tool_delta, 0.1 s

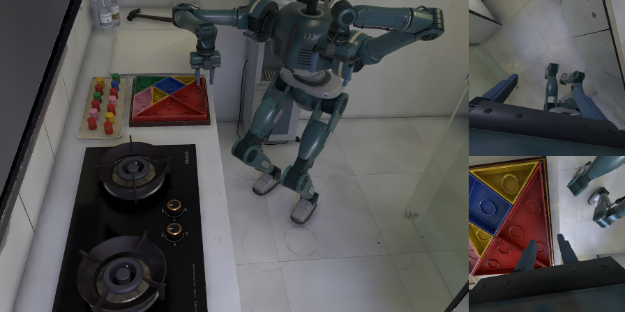R -61 923 1441, -1 100 -1, 97 1 24, 41. L 350 727 1209, 0 100 0, -78 0 62, 110. Base. Camera 1021, 4 67 74, 100 -6 0

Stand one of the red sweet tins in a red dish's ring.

R500500500 B503503500
